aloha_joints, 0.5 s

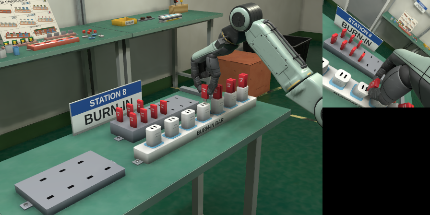R joints 17 -3 135 -3 -95 3, 486 -116 136, 0 0 -100, 93 -36 0, 8, tips 19 36 148, 21 74 150, 8 54 76, -14 51 68. Torso joints 677. Camera 119 976 540, 40 -84 -38, -91 -42 -3
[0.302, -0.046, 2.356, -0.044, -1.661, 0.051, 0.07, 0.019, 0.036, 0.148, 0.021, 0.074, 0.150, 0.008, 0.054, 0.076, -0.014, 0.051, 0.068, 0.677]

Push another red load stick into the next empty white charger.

[0.304, -0.051, 2.346, -0.042, -1.651, 0.062, 0.00, 0.021, 0.052, 0.144, 0.023, 0.058, 0.145, 0.008, 0.054, 0.076, -0.014, 0.050, 0.068, 0.677]
